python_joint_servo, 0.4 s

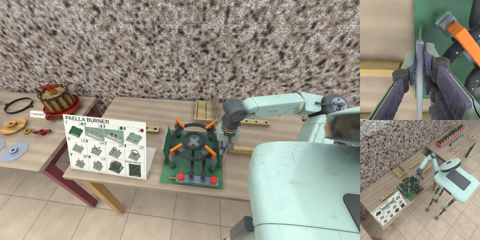R joints 35 109 -64 138 -58 92 -74, 437 183 147, 0 -1 -100, -4 100 -1, 10. Torso joints 610. Base. Camera -10 300 785, 68 13 -72, 15 -99 -3
arm.servo_j([0.614, 1.909, -1.112, 2.408, -1.011, 1.610, -1.296])
arm.gripper.move(0.010)
torso.move(0.610)
base.move(0.000, 0.000, 0.000)

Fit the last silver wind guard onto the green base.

arm.servo_j([0.614, 1.908, -1.115, 2.410, -1.014, 1.609, -1.295])
arm.gripper.move(0.020)
